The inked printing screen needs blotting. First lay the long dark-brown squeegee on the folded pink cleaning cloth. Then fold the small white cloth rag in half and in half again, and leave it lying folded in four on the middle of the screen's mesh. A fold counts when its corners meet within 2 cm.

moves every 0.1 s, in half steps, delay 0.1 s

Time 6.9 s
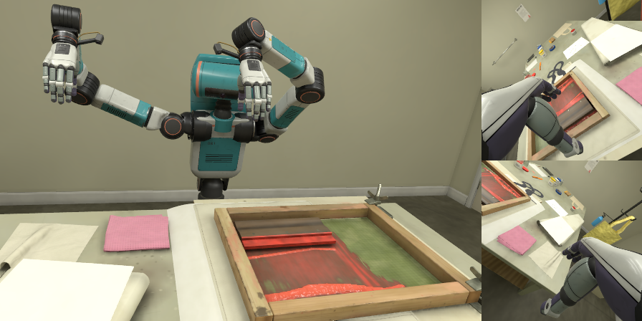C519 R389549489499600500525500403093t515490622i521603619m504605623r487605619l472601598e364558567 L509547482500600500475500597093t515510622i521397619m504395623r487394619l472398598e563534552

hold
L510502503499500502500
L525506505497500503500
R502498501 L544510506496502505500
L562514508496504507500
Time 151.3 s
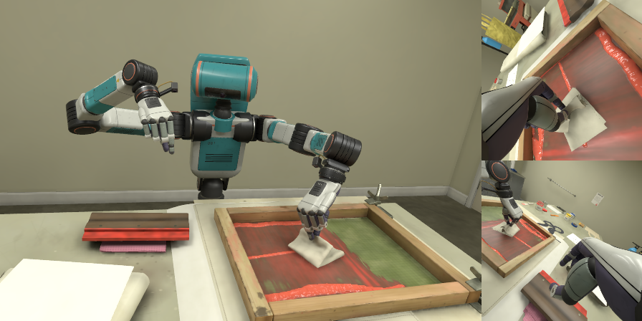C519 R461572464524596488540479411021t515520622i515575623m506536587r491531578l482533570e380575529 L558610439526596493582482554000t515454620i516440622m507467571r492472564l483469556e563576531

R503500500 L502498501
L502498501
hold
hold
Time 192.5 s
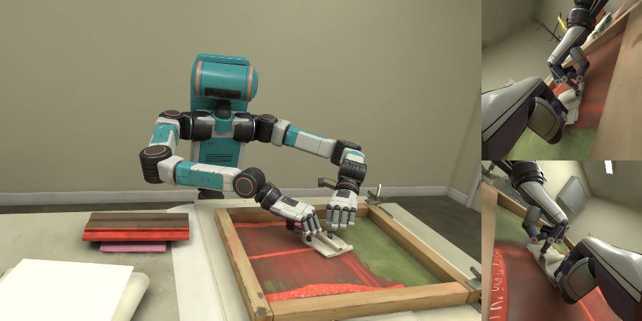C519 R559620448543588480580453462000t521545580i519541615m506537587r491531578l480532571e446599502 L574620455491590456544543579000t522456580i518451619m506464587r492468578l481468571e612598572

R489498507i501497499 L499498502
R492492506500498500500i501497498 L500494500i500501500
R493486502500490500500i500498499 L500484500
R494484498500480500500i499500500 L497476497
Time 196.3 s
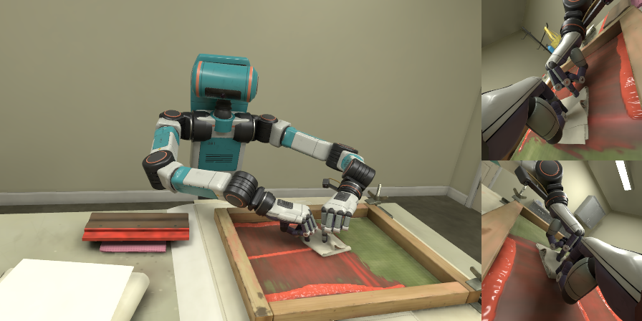C519 R556621448547588492587452485000t521545580i518549619m506537587r491531578l480532571e450603502 L569619448487592462559538571000t522456580i518451619m506464587r492468578l481468571e605598561

Ri500498499 L504500517
Ri501494498 L505500515
L504500514
Ri501492497 L505500512
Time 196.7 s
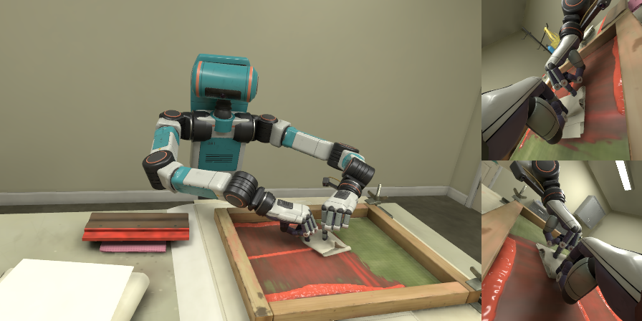C519 R556621448547588492587452485000t521545580i518549619m506537587r491531578l480532571e450603502 L570619452487592462559538571000t522456580i518451619m506464587r492468578l481468571e608598564

Ri501493497
R498506499
Ri501494497 L500502500
L502500501
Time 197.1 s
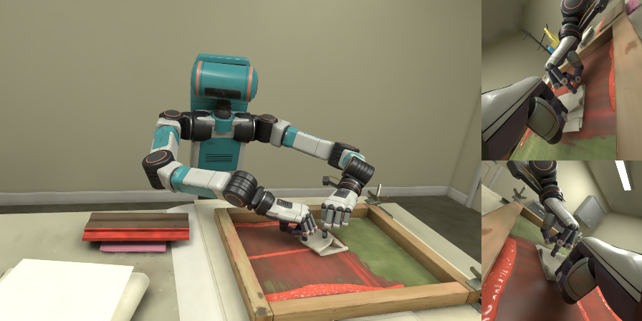C519 R556621448547588492587452485000t521545580i519544617m506537587r491531578l480532571e450603503 L570619453487592462559538571000t522456580i518450619m506464587r492468578l481468571e608599565

hold
hold
R499494502 L500488500
R499482502 L498478499
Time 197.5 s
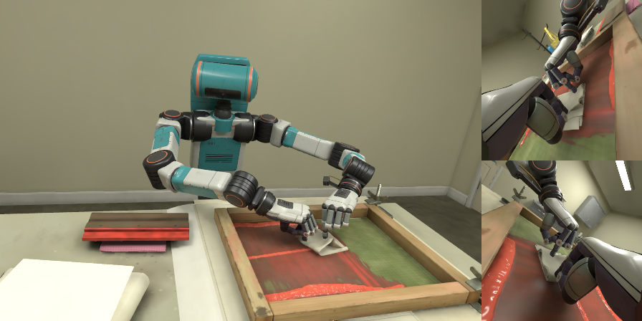C519 R556620448547588492587452485000t521545580i519542616m506537587r491531578l480532571e450603503 L570619453487592462559538571000t522456580i518450619m506464587r492468578l481468571e608598565

R494470500 L497470497
R489464501i499504502 L497468497
R477464502500502503500i499505503 L494470495502506494500
R465466501502504504500i499505502 L489474491506514487500
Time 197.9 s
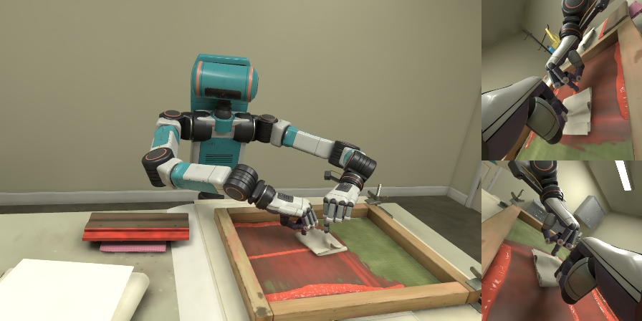C519 R554614448546588492587453485000t521545580i519543616m506537587r491531578l480532571e448599502 L570613452487592463559537571000t522456580i518450619m506464587r492468578l481468571e607595563

R445462503500506506500 L485472484510520482500
R429456503502506507500i499503501 L482474482511522481500
R422452505502506507500e431464501 L480474480511524478500
R421452503502508507500 L480474480511524478500
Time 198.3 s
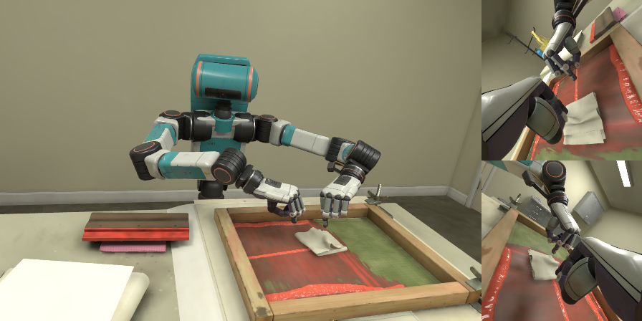C519 R541606448542590491588457481000t521545580i518549619m506537587r491531578l480532571e434593501 L567608449494596471574524563000t522456580i518450619m506464587r492468578l481468571e598588551

R420452505503508508500 L482472482511524478500
R421450506503506508500 L480474483511522478500
R426456503502506507500 L483480483510520482500
R435464502502506507500 L485482484507516485500
